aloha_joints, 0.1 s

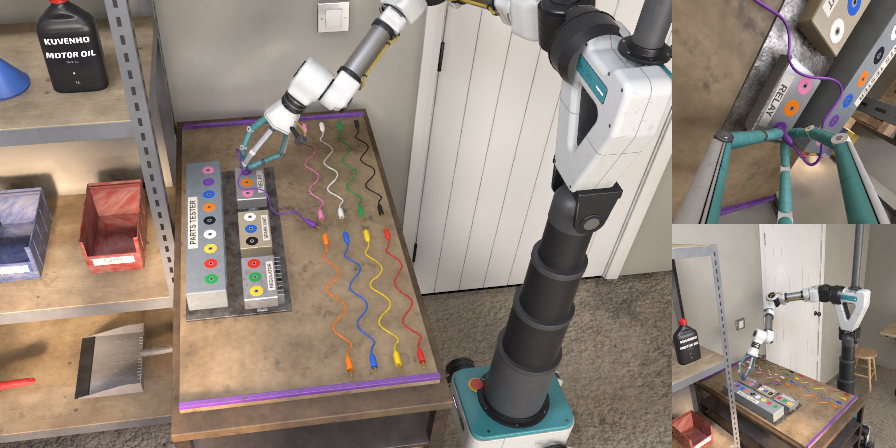R joints 76 65 -111 99 39 -36 67, 668 -406 71, 57 0 -82, 82 -1 57, 8, tips 0 -8 197, 8 9 199, -9 8 199. Torso joints 539. Base. Camera 682 1005 1229, -12 -71 -70, -99 15 2
[1.324, 1.136, -1.935, 1.734, 0.679, -0.627, 1.165, 0.05, 0.000, -0.008, 0.197, 0.008, 0.009, 0.199, -0.009, 0.008, 0.199, 0.539, 0.000, 0.000, 0.000]

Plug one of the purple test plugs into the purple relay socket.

[1.300, 1.124, -1.937, 1.709, 0.667, -0.608, 1.174, 0.15, 0.000, 0.004, 0.193, -0.025, -0.006, 0.182, 0.026, -0.009, 0.181, 0.539, 0.000, 0.000, 0.000]
